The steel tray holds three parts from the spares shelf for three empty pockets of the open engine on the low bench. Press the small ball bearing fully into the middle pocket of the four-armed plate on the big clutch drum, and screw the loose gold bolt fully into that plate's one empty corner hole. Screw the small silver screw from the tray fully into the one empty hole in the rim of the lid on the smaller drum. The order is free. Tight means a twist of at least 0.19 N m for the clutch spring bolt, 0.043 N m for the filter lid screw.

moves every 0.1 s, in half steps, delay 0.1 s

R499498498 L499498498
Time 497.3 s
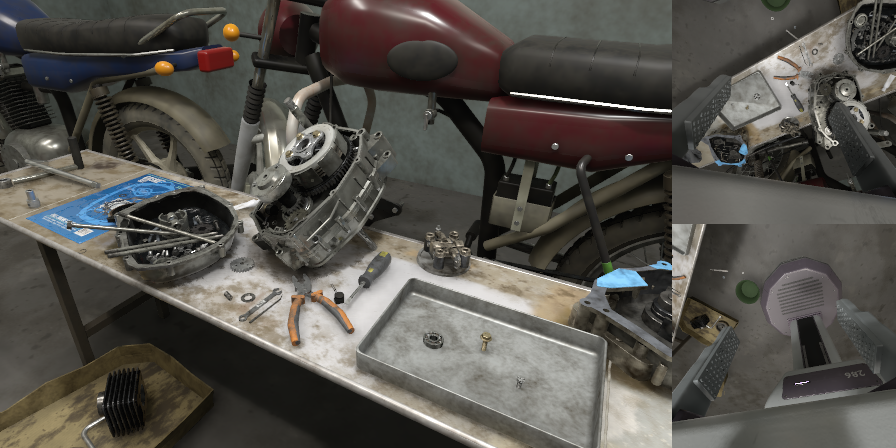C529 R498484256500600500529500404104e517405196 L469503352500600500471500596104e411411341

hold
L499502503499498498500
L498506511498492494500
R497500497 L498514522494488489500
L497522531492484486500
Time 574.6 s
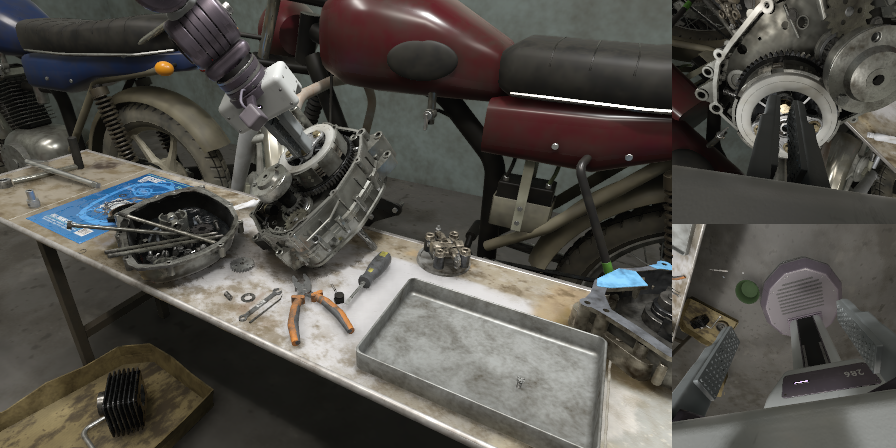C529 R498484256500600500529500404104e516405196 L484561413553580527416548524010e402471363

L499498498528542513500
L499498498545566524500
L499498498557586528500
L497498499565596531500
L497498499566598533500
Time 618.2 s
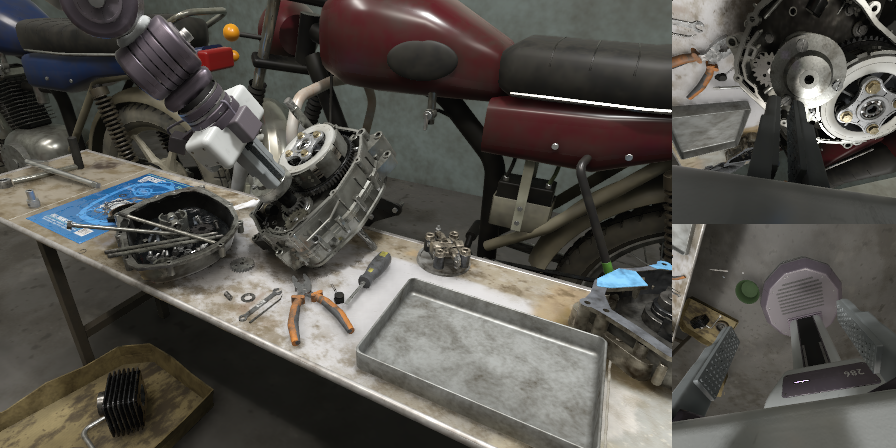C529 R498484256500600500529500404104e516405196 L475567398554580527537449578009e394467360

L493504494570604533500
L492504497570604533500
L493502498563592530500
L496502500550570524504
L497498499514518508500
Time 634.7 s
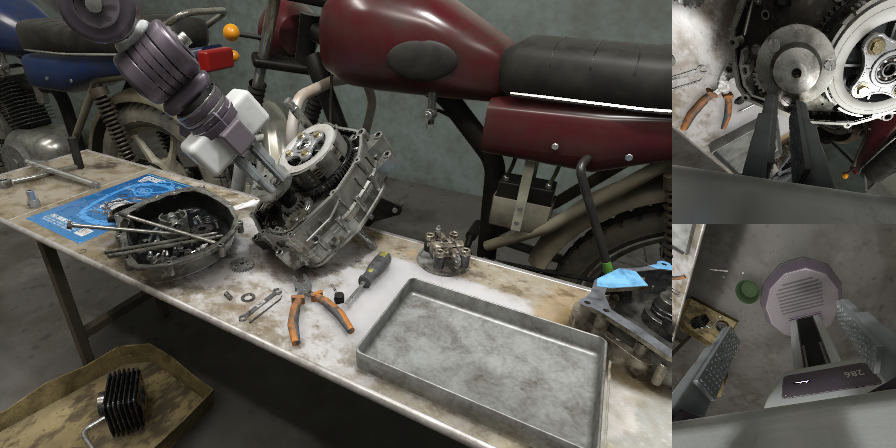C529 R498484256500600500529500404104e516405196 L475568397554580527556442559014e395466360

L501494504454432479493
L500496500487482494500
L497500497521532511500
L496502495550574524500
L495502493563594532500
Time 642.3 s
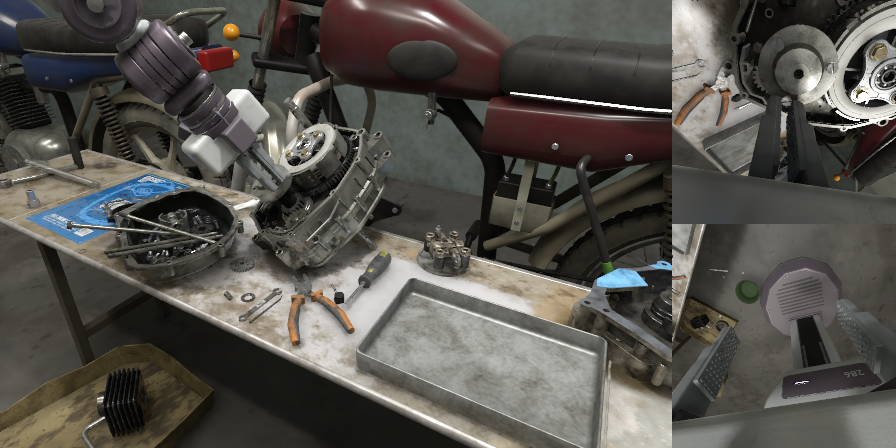C529 R498484256500600500529500404104e516405196 L475568397554580528565440547008e395467360

L493502498560588529500
L496502500547570523500
L497500499526540514500
hold
hold
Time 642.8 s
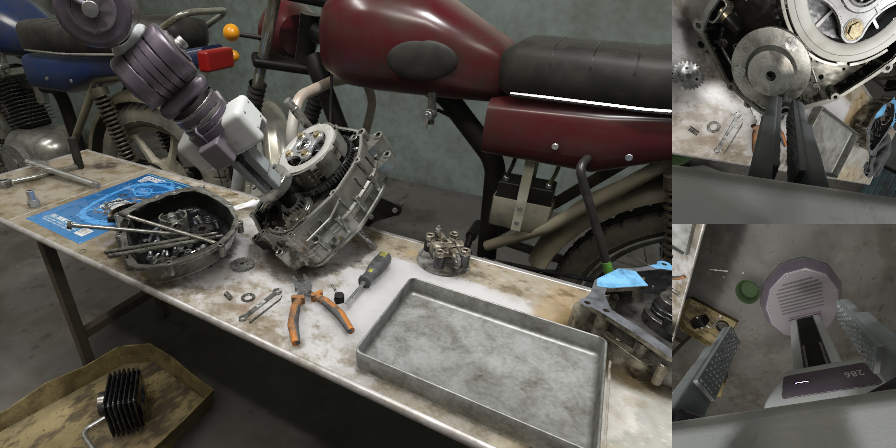C529 R498484256500600500529500404104e516405196 L474569397554580527584450479008e395465360

L499498498500500500500
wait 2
L502496499485478493505
L504494499468454484500
L504494499450426474500
L504494499439408469500
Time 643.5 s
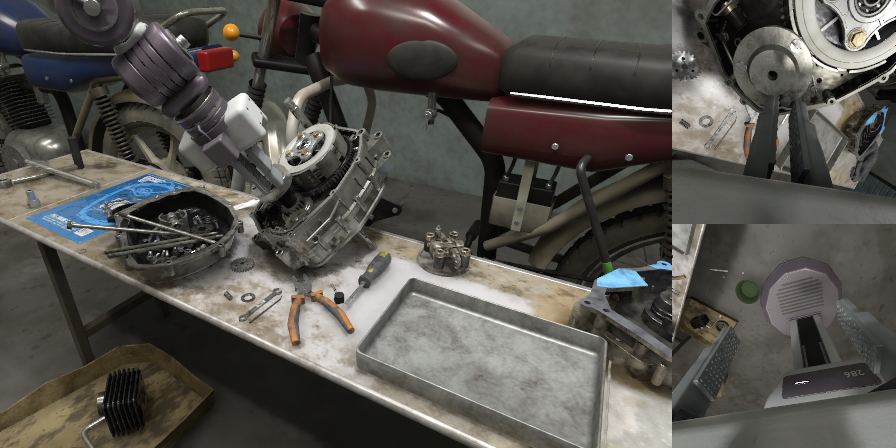C529 R498484256500600500529500404104e516405196 L474569397554580527584445496013e395466360

L504492500432396466500e493512498
L505492502430396467500
L504492505440412471500
L500496504456436480493
L499498498489482493500
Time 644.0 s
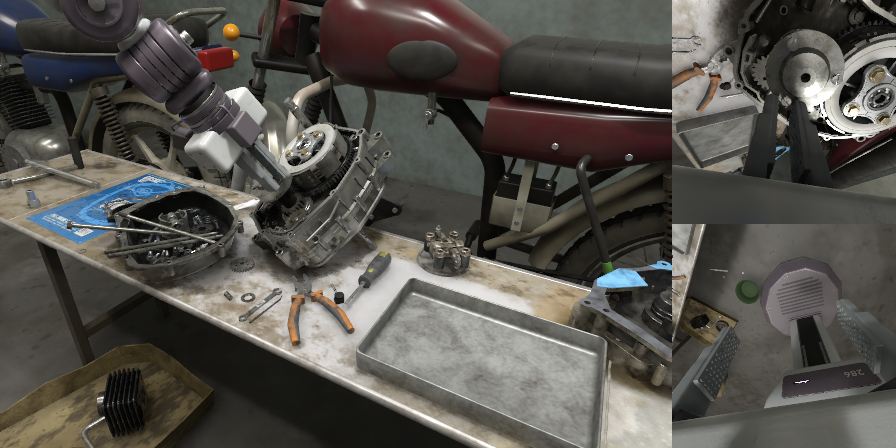C529 R498484256500600500529500404104e516405196 L476568398554580527536449578013e394467360

L499500496520528507500
L497500493547570523500
L495502493563592532500
L493502494568602534500
L494502496568602534500
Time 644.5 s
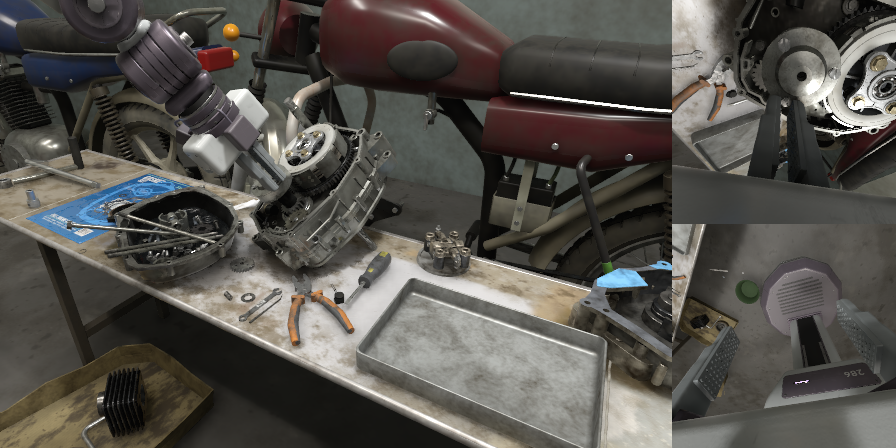C529 R498484256500600500529500404104e516405196 L475568398554580527559441556009e395467360

L492502497560588529500
L495500498544564520504
L497498499510516505500
L499496498480472493500
L504494499454432479500
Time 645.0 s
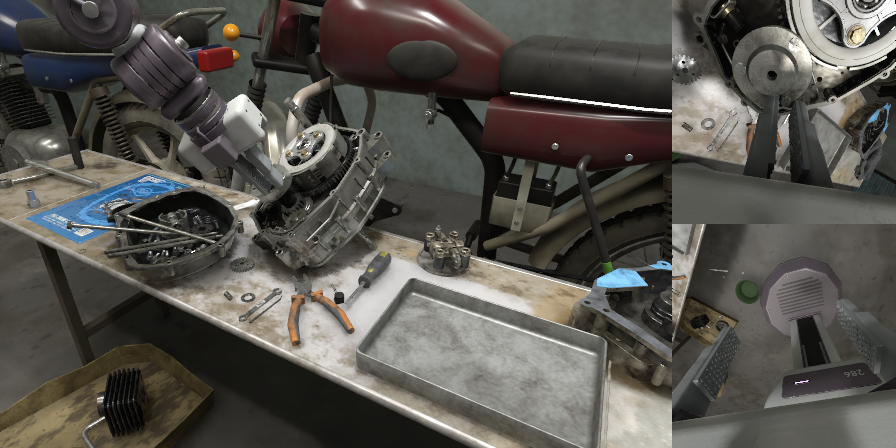C529 R498484256500600500529500404104e516405196 L474569397554580527584447488013e396465360

L506492500439408469500e493510498
L504492500431396464500
L503492503432396466500
L501494504440412471500
L503494503458438479493
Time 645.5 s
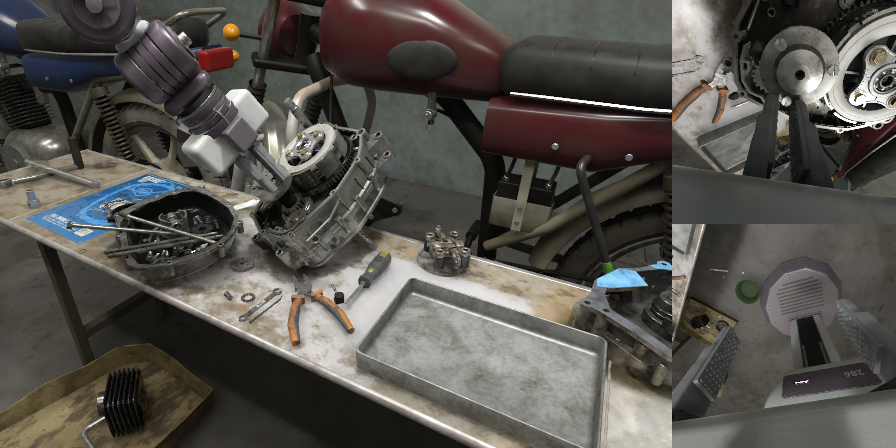C529 R498484256500600500529500404104e516405196 L475568398554580527548444567013e394467360

L499498498489484493500
L499500496519528510500
L496502495547568523500
L495502493563592530500
L493502494570604533500
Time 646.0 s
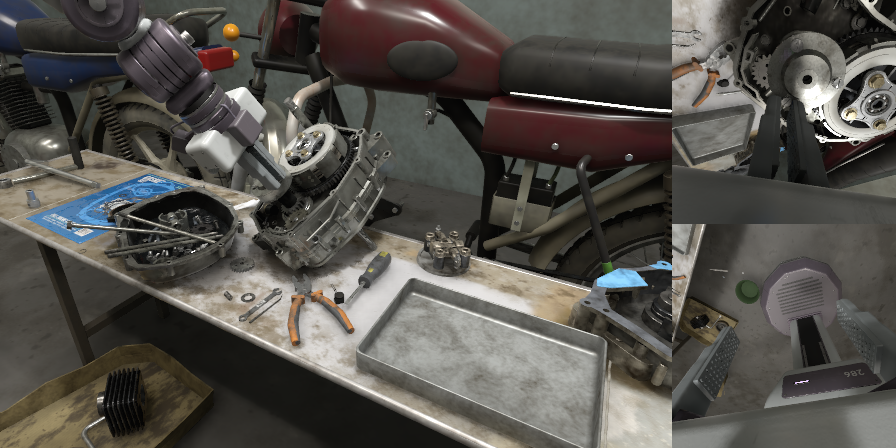C529 R498484256500600500529500404104e516405196 L475568398554580527544446571009e395467360

L494502496568604534500
L493502498560588529500
L495500498545564522504
L497498499513516506500
L501496497480472493500e493508498
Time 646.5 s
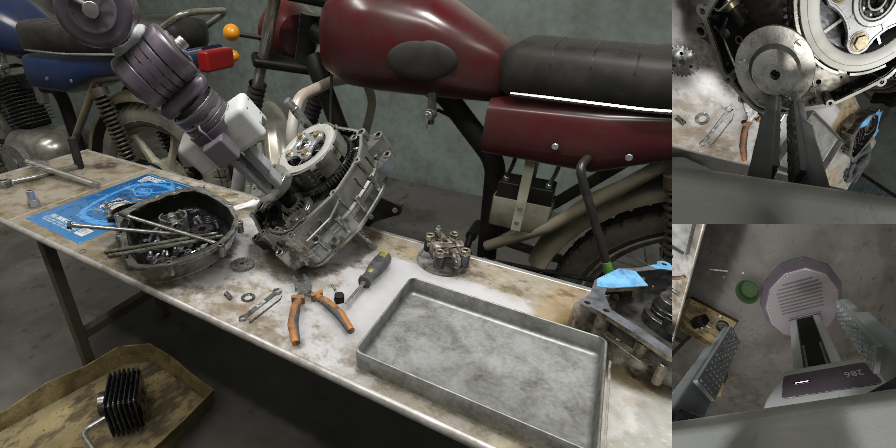C529 R498484256500600500529500404104e516405196 L474569397554580527584447489009e396465360

L504494499453430477500
L506492500437406468500
L504494500429396465500
L503492503432398466500
L503494503440412471500
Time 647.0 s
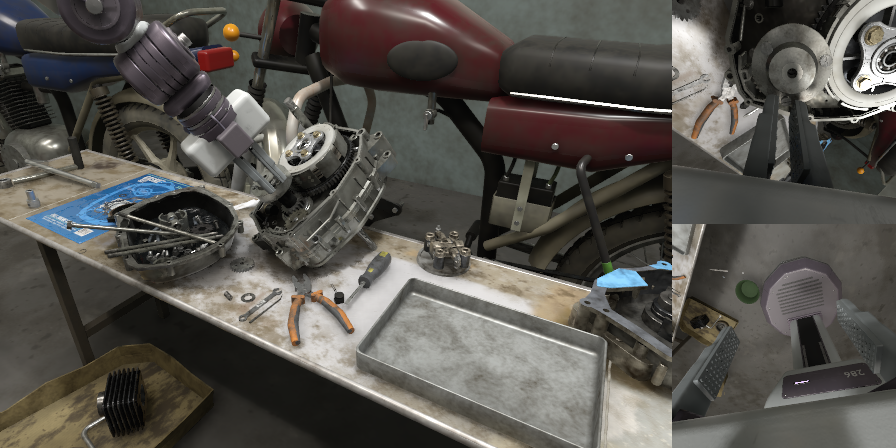C529 R498484256500600500529500404104e516405196 L475568398554580527562440551013e395467360

L501494502456436480493
L500498500490482495500
L499498496521528509500
L496502495547570523500
L495502493561592531500
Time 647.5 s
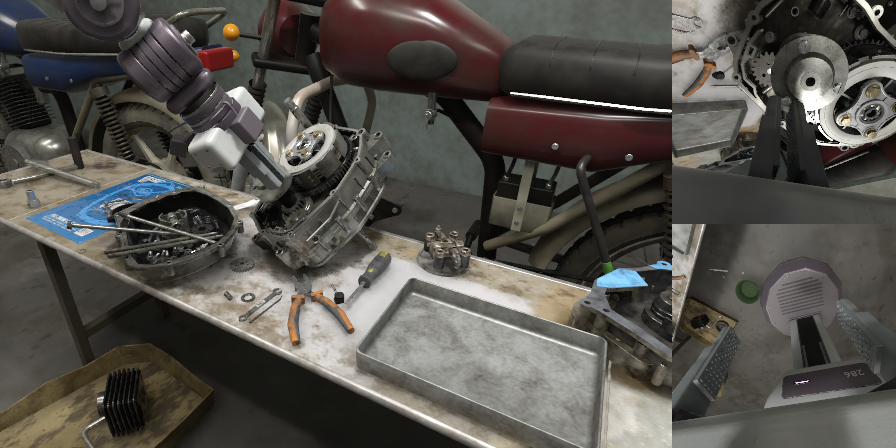C529 R498484256500600500529500404104e516405196 L476568398554580528532450581008e395467360

L493504494568602534497
L492504497570602533500
L493502498560588529500
L495500498545564522506
L497498499511516507500
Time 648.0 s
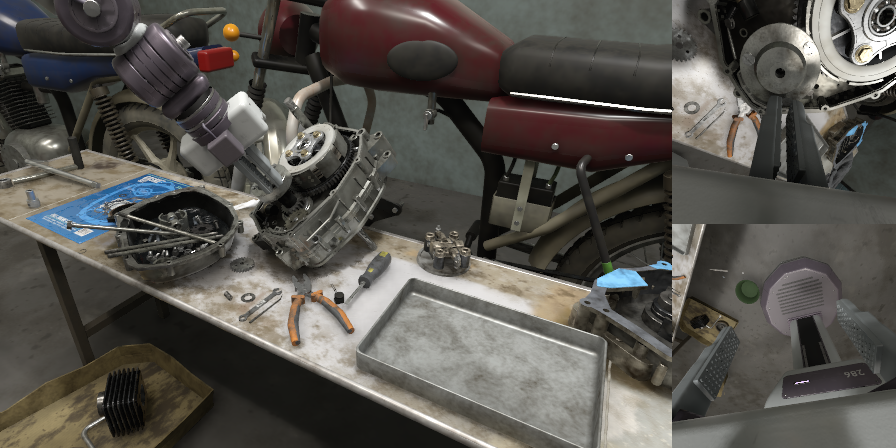C529 R498484256500600500529500404104e516405196 L474569397554580527583444500008e396466360

L501496497481472490500e493508498
L504492500453432477500
L506492500437408470500
L505492502430396467500
L504494500432398466500
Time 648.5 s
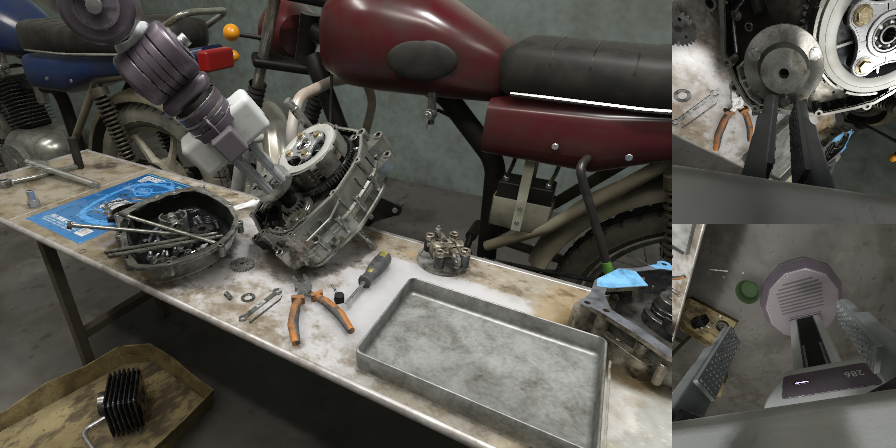C529 R498484256500600500529500404104e516405196 L475568398554580527573440532014e395466360

L503494503442412471500
L501496502458438479493
L500498500490484495500
L499500496521528509500
L496502495547570523500
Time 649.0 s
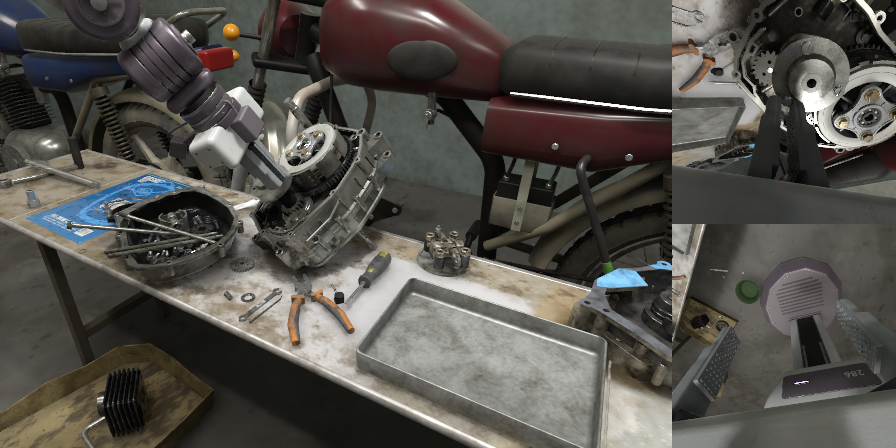C529 R498484256500600500529500404104e516405196 L476568398554580527525455586009e395467360

L495502493563592530500
L493504494570604533500
L492502497570602533497
L493502498558586529497e503502501
L495500498545566524497
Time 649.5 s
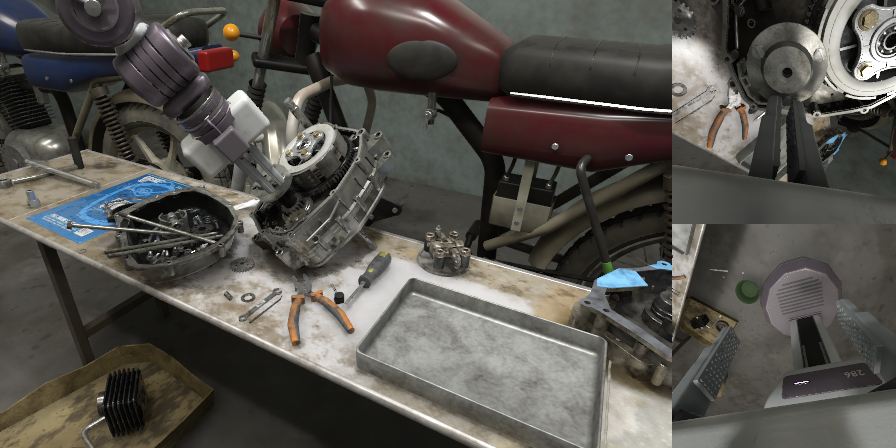C529 R498484256500600500529500404104e516405196 L475569397554580527579441518008e395466360

L497498499526538512497
L497498499
hold
L499498498500500500500
hold
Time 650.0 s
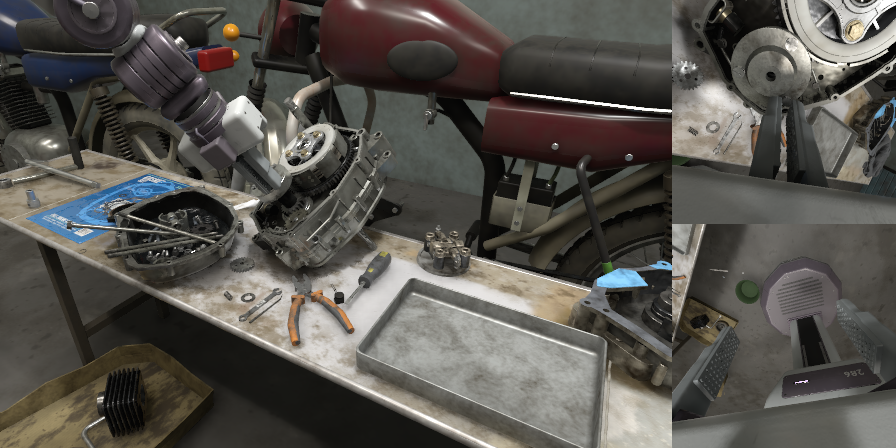C529 R498484256500600500529500404104e516405196 L474569397554580527584450481008e395466360

hold
hold
L500496500487480494506
L502494499471456485500
L504492499452426475500
L504494499439408469500
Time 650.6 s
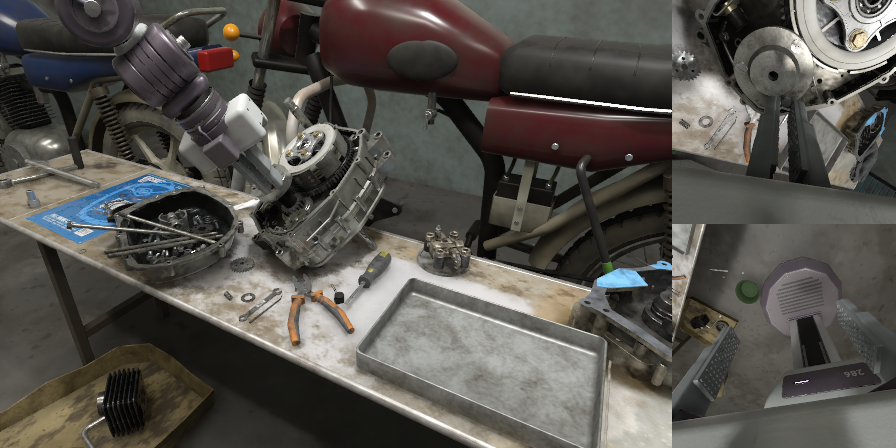C529 R498484256500600500529500404104e516405196 L474569397554580527584445496014e395466360

L504492500430396467500
L504492505432398466500
L503494503442414471500
L501496502457438478492
L500498500489484493500e496510500
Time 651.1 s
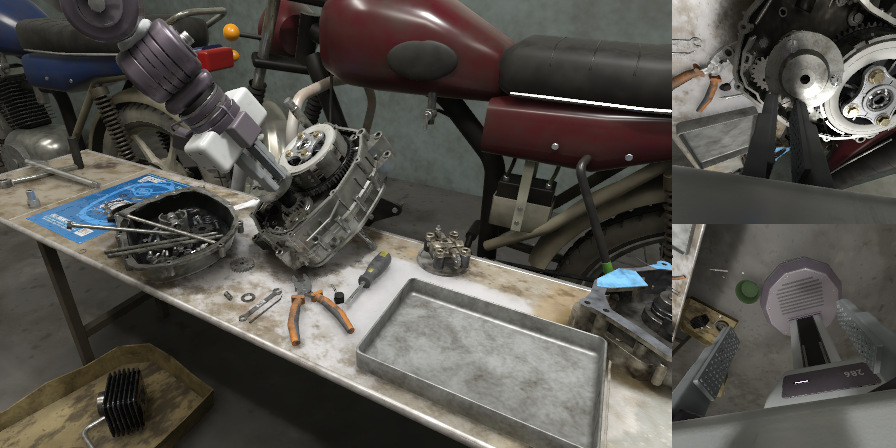C529 R498484256500600500529500404104e516405196 L475568398554580528536449578014e395467360

L499498496519528510500
L498500494545568524500
L495502493563592530500
L493502494570602533500
L494502496570602533500
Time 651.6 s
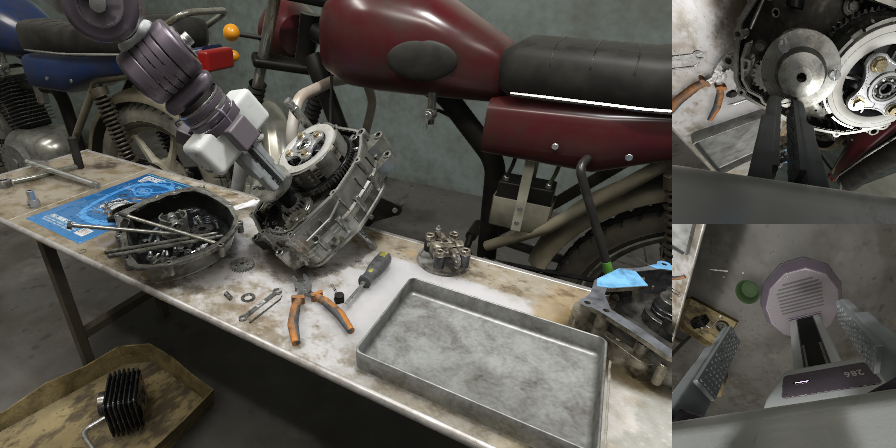C529 R498484256500600500529500404104e516405196 L475569398554580527559442556009e395467360

L494502496558586529500
L495500498542562521505
L497498497510516505500
L501496497481472490500
L504494499455432476500
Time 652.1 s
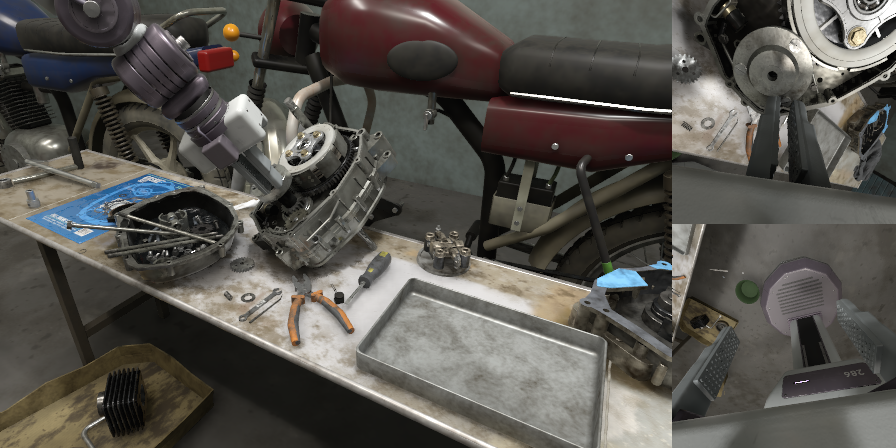C529 R498484256500600500529500404104e516405196 L474569397554580527584447488013e395466360

L504492500439410469500
L504492500430398467500
L503492503430398467500
L503494503443414472500
L501496502459438481493e496512500
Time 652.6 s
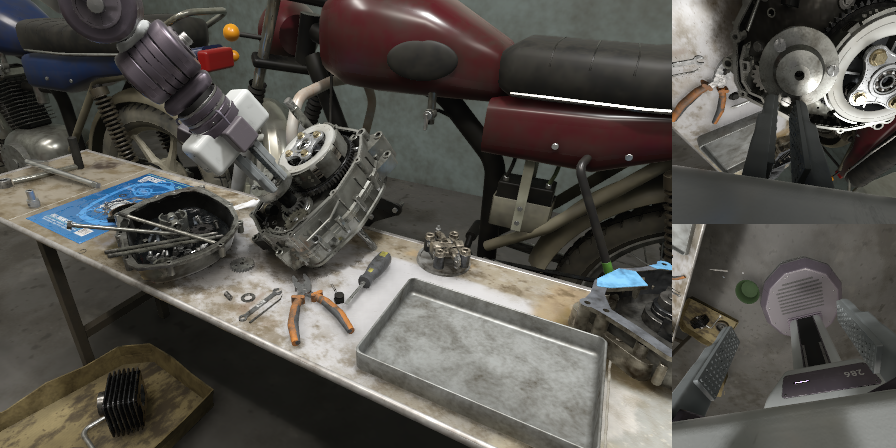C529 R498484256500600500529500404104e516405196 L475568398554580527549444567014e395466360

L500498500490484495500
L499498498518528508500
L496500495546568521500
L495502493563592530500
L493504494571604535500
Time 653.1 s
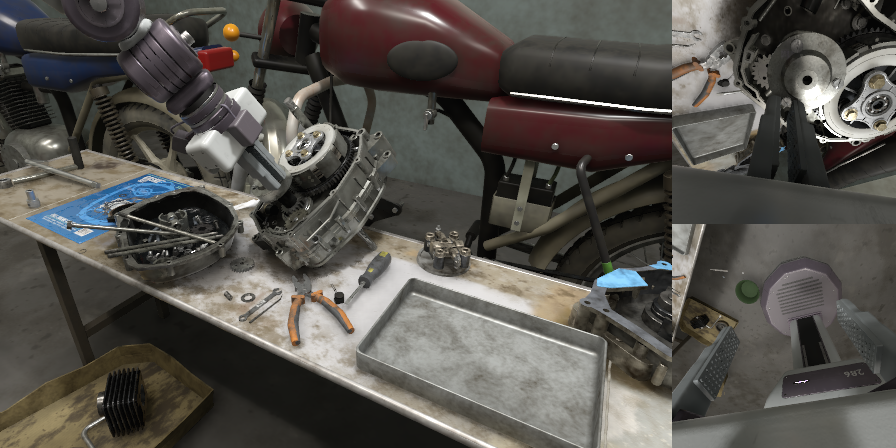C529 R498484256500600500529500404104e516405196 L475568398554580527544446572009e394467360

L492504497570602533500
L493502498557586528500
L495500498542562521504
L497498499511516507500
L501496497481472490500
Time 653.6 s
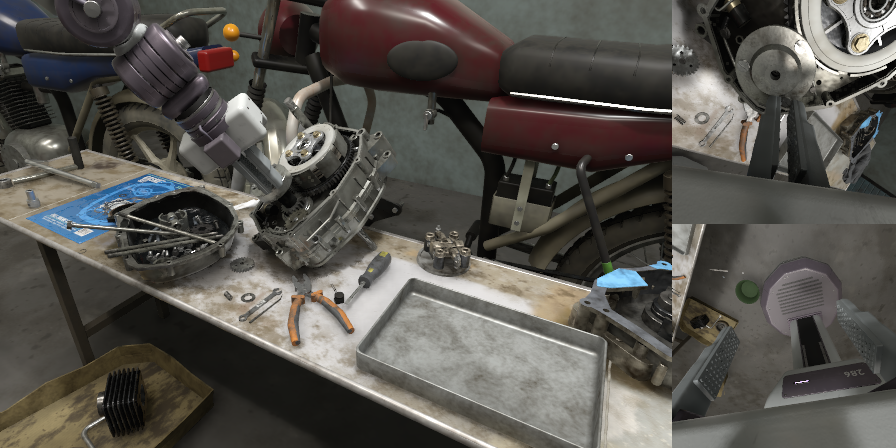C529 R498484256500600500529500404104e516405196 L474569397554580527584447490011e395466360

L504494499455432476500
L504494500439410469500
L505492502432398466500
L505492502430398467500
L503492503443414472500e496510500
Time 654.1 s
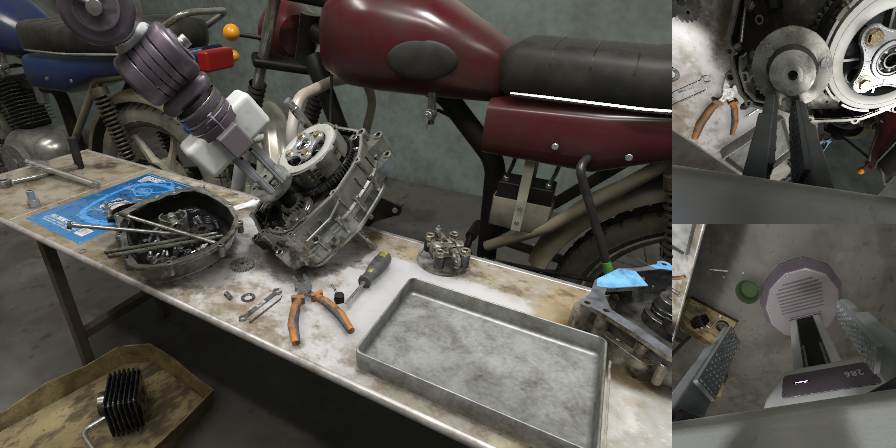C529 R498484256500600500529500404104e516405196 L475569398554580527562440551013e395466360

L501496502458438479493
L500498500490484495500
L499500496519528510500
L498500494547568523500
L495502493563592530500
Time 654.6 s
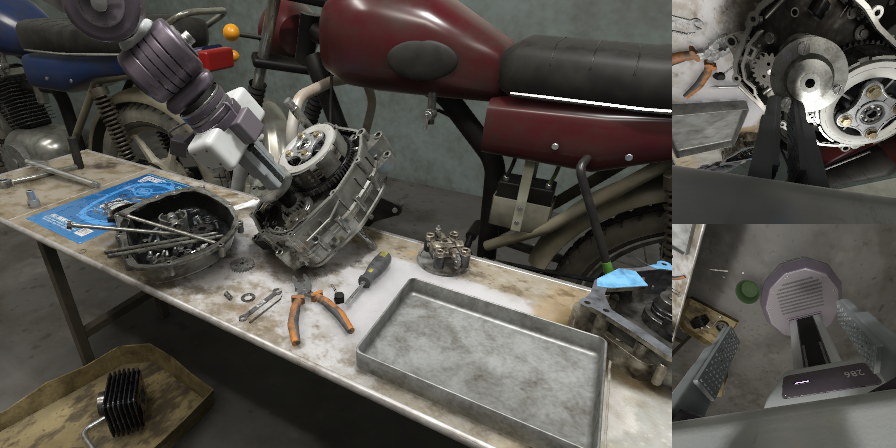C529 R498484256500600500529500404104e516405196 L476568398553580527533451581009e395467360

L493502494570604533500
L492502497568602532497
L492502497557584528497
L495500498542560521505
L497498499511516507500
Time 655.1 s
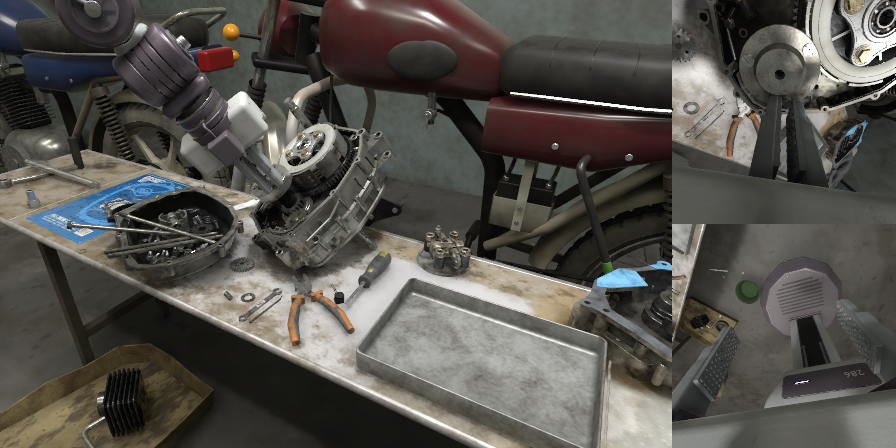C529 R498484256500600500529500404104e516405196 L474569397554580527583444501008e395466360

L501496497482474492500
L502494499455432476500
L504494499439410469500e493510498
L505492502430396467500
L506492504432398466500
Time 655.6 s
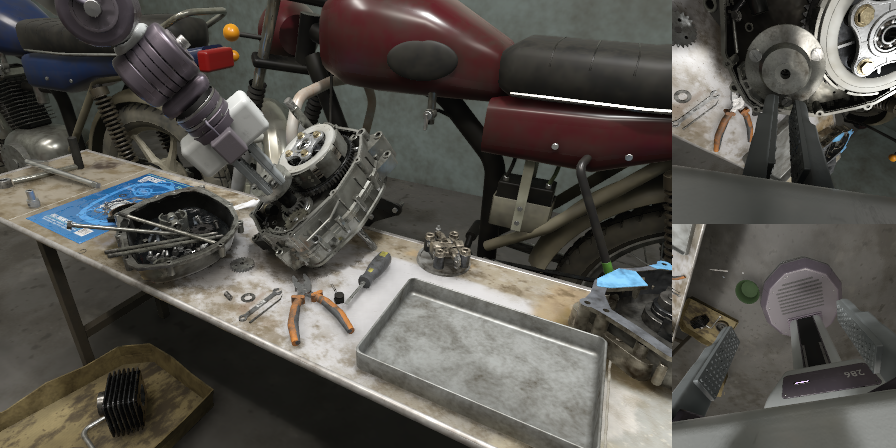C529 R498484256500600500529500404104e516405196 L475569397554580527573440532013e395466360

L503494503443414472500
L501496502458438479493
L502496499487484494500
L499500496518528508500
L496500495547568523500
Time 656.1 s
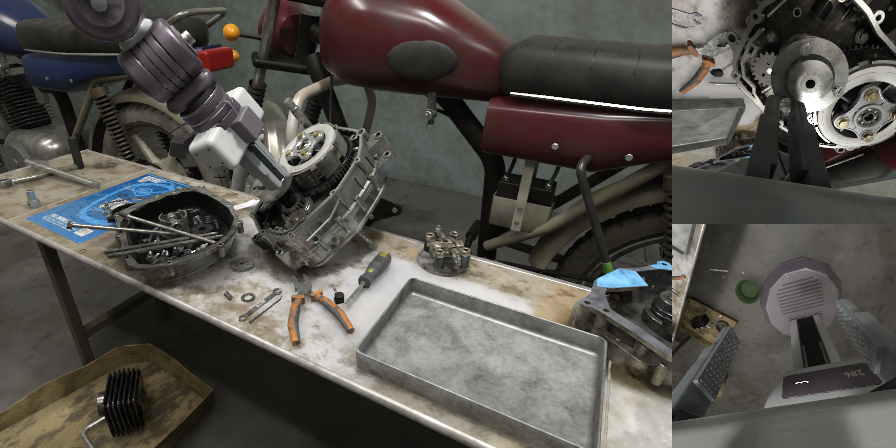C529 R498484256500600500529500404104e516405196 L476568398554580527526454585009e395467360

L495502493563590530500
L493502494570602533497
L492502497568602534500
L493502498558586529500
L495500498545564522500
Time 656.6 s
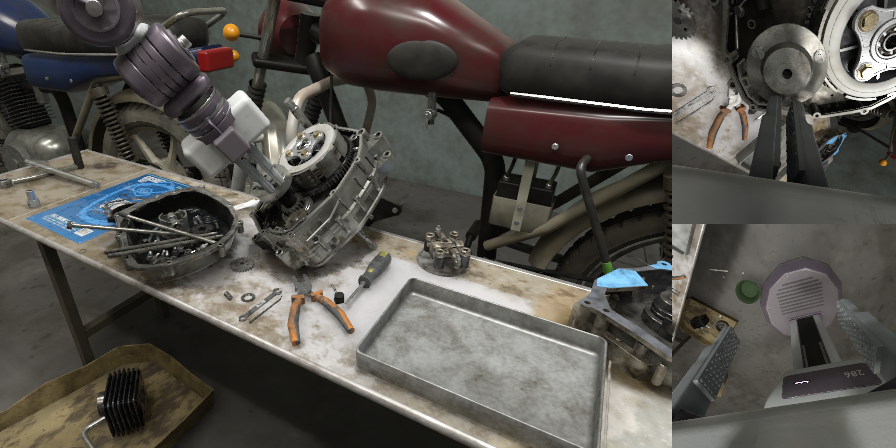C529 R498484256500600500529500404104e516405196 L475569397554580527579441518008e396466360

L497500499526536512500
L497498499510516505500
hold
hold
L501496497486478492506e493508498
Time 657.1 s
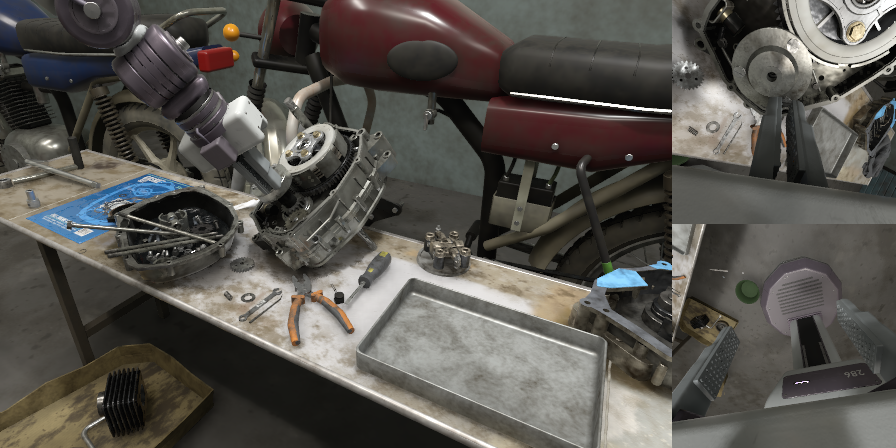C529 R498484256500600500529500404104e516405196 L474570397554580527584450481008e396465361

L502494499471456485500
L504492499452428475500
L504494499440410471500
L506494500432398466500
L505494502432400468500
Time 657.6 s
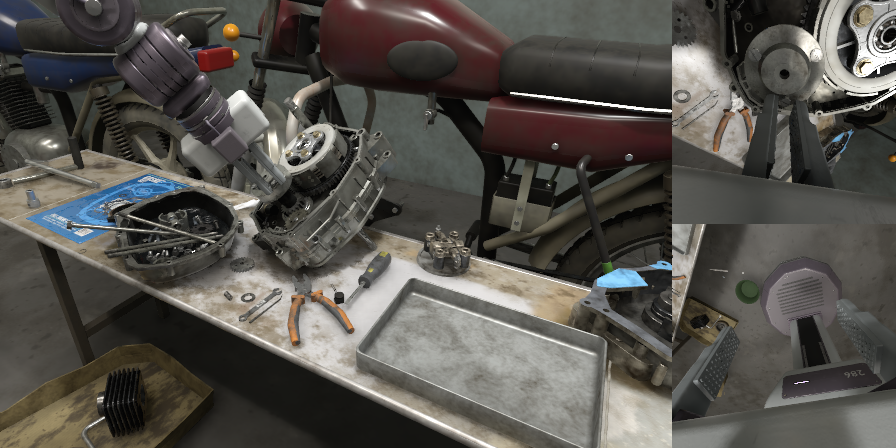C529 R498484256500600500529500404104e516405196 L475569398554580527573440532014e395467360

L501494504443416472500
L501494502458438479493
L499498498489484493500
L499500496518528508500
L496500495545566522500
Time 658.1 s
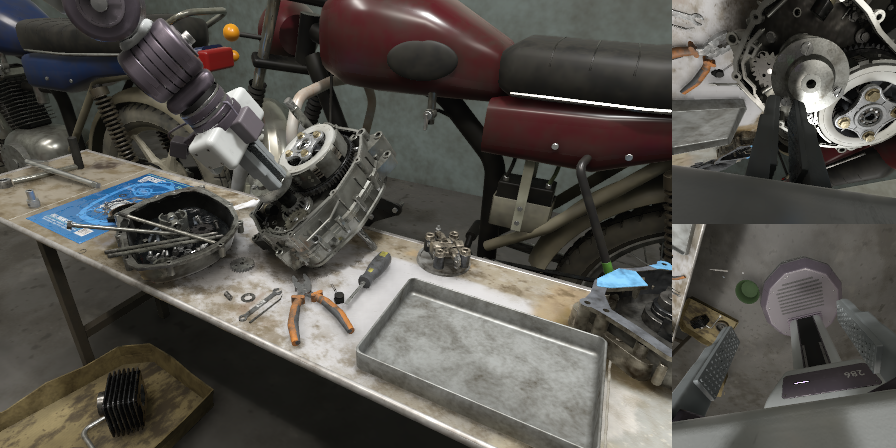C529 R498484256500600500529500404104e516405196 L476568398554580527526454585010e395467360

L496502495561588531500
L494502496570600533500
L492502497568600532500
L493502498557586528500e500500500
L496500500542560521504
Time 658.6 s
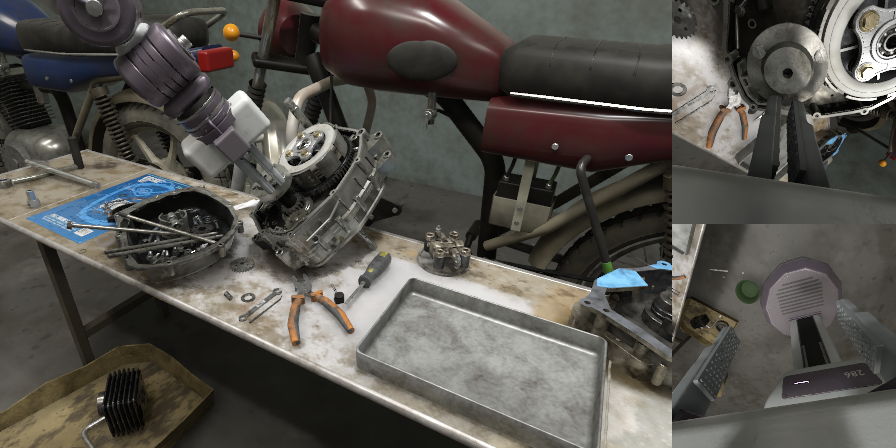C529 R498484256500600500529500404104e516405196 L475569397554580527578441519009e396466360

L497498499513516506500
L502496499482472492500
L504494499455434478500
L504492500439410469500
L504492500432400466500
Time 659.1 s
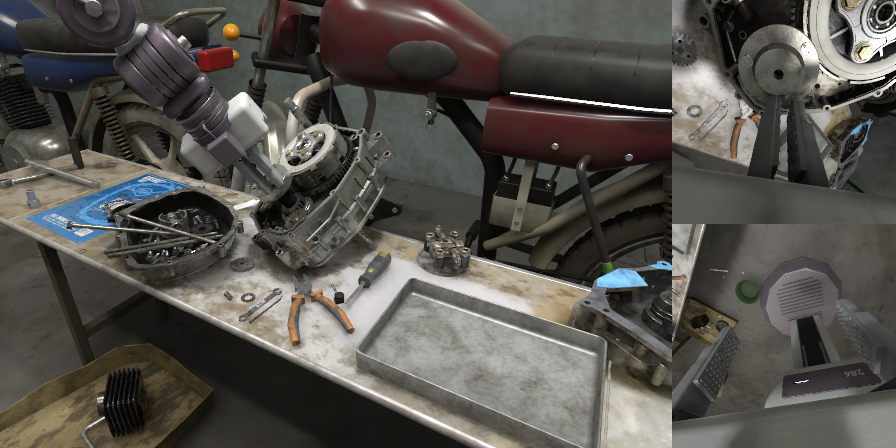C529 R498484256500600500529500404104e516405196 L475569397554580527580442513011e395466360

L505492502434400467500
L503494501443416472500
L501496502461440481493
L498498501490484495500
L499500496518528508500
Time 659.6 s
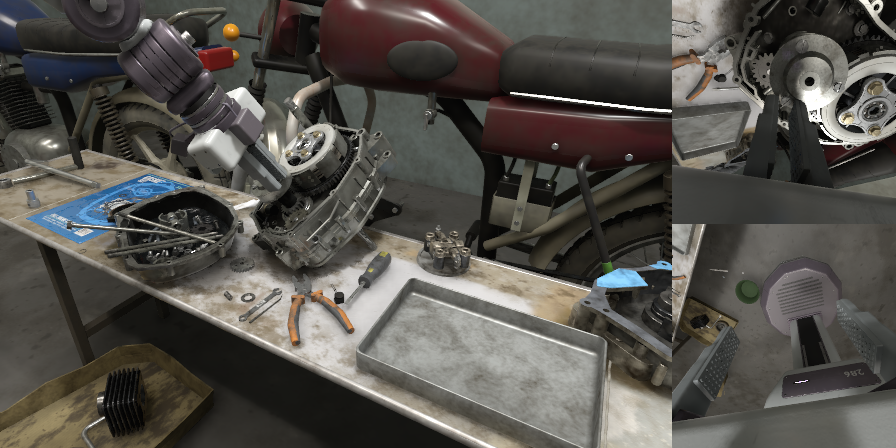C529 R498484256500600500529500404104e516405196 L476568398554580527528453584012e395467360

L498500494545566522500e498506501
L495502493560588529500
L493502494568600532500
L492502497568600532500
L493502498557584528500
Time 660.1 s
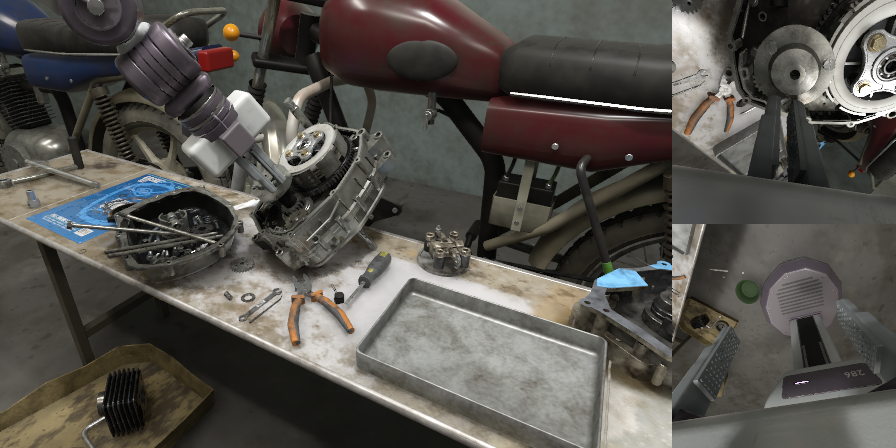C529 R498484256500600500529500404104e516405196 L475569397554580527570440538009e395467360

L495500498542560521510
L497498499511516507504
L501496497482472492500
L504494499455434478500
L506494498440412471500
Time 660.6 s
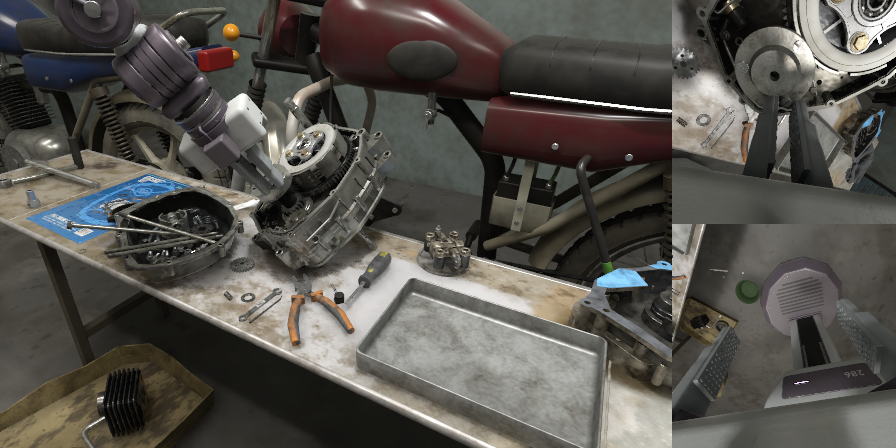C529 R498484256500600500529500404104e516405196 L474569397554580527583445498013e395466360

L504492500432400466500
L503492503432400466500
L501494504443414472500
L501496502459438481493
L502496499490484495500
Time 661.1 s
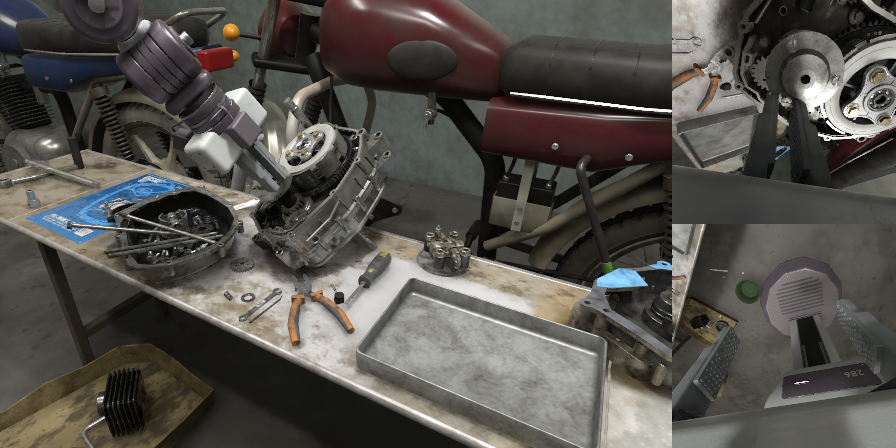C529 R498484256500600500529500404104e516405196 L475568398554580527537449578013e395467360

L499498498520528507500
L498500494546566521500e503504501
L495502493560590529500
L493502494568600534497
L494502496568600532500
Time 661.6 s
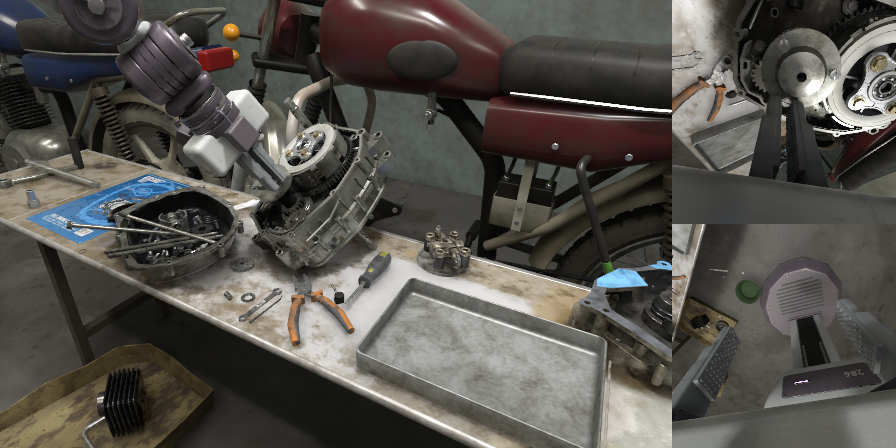C529 R498484256500600500529500404104e516405196 L475569398554580527559441556008e395467360

L494502496557584528500
L495500498543564522500
L497500499524536512500
L497498499510516505500
L499498498
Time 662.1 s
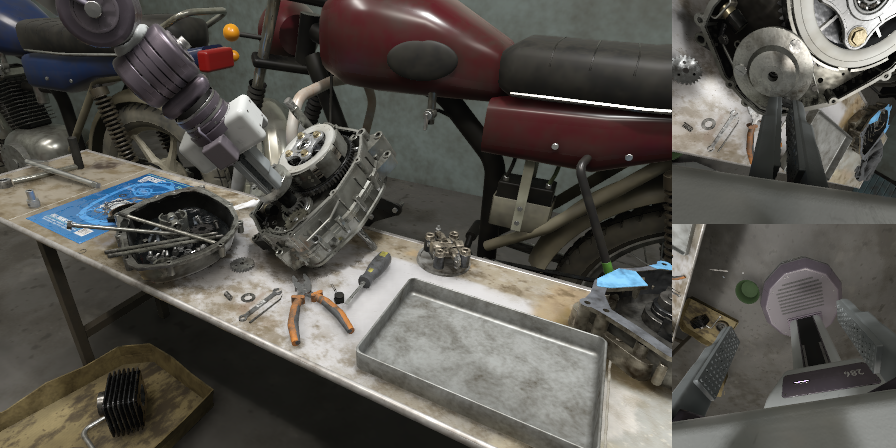C529 R498484256500600500529500404104e516405196 L474570397553580527585449485008e396466360

hold
hold
L501496497487480494506
L501494497471458485500
L504494499453430477500
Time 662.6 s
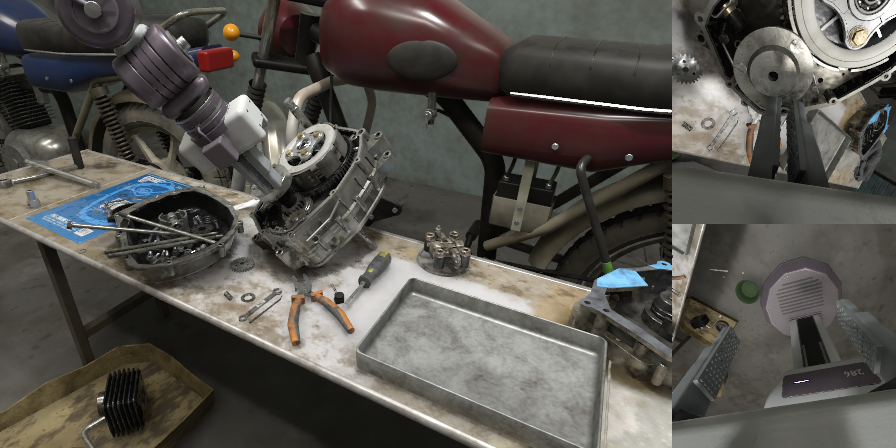C529 R498484256500600500529500404104e516405196 L474569397554580527584446492012e396466360

L504494500442412471500e496510500
L505492502434400467500
L505492502434402467500
L501494502443416472500
L501496502458440479493
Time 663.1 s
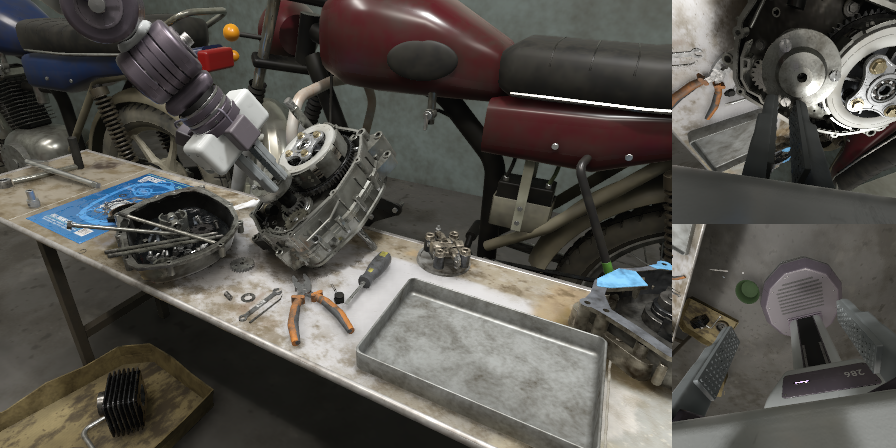C529 R498484256500600500529500404104e516405196 L476568398554580527543446572014e395467360

L500498500490484495500
L499500496519526510500
L498500494545566522500
L495502493559588527500
L493502494568600532497
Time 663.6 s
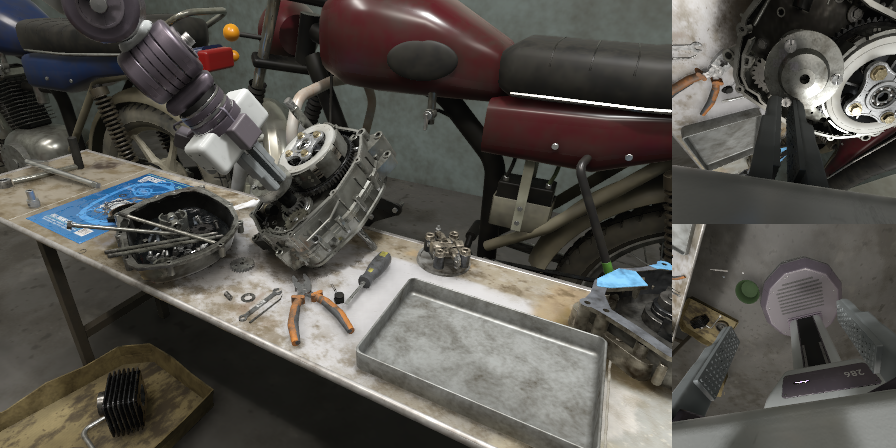C529 R498484256500600500529500404104e516405196 L475569398554580527553443564008e395467360

L494502496566598533497
L494502496556582528497e503502501
L495500498542564521500
L497498497523536510500
L497498499510514505500
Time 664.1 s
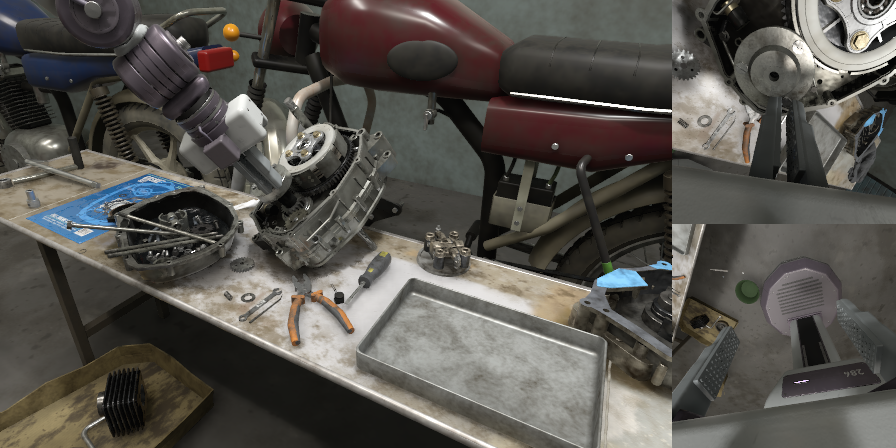C529 R498484256500600500529500404104e516405196 L474570397554580527584448487008e395466360

L499498498
hold
hold
L499496498492488497506
L501494497482474492500
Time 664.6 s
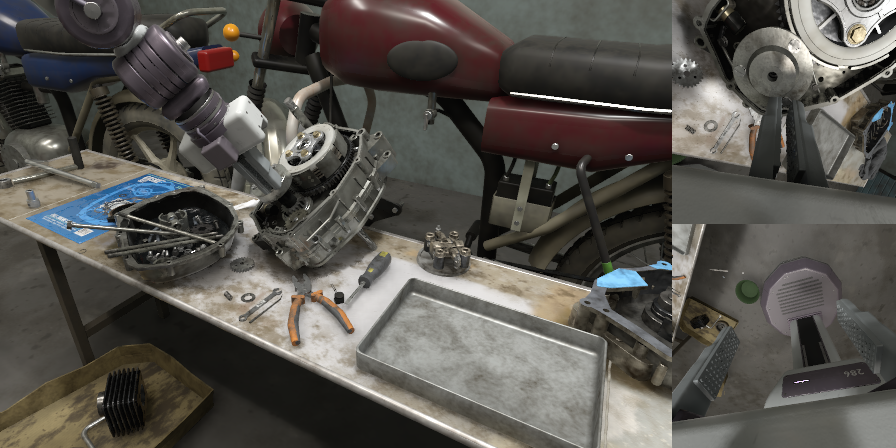C529 R498484256500600500529500404104e516405196 L474570397554580527584449484008e396466360

L502494499468452484500
L504494499457436478500
L504494500450426474500
L504494500448424475500
L503494501448422475500
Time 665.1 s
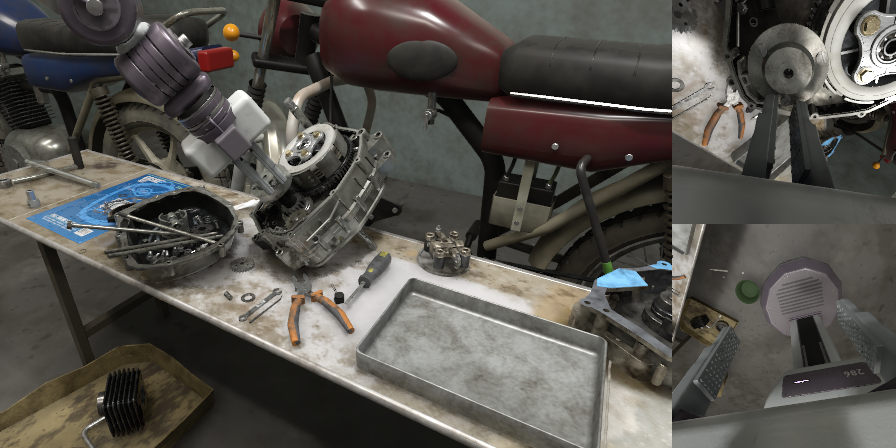C529 R498484256500600500529500404104e516405196 L475569398554580527569440540014e395466360

L503494501453428477486
L500496500468452484500
L500498500486480492500
hold
hold
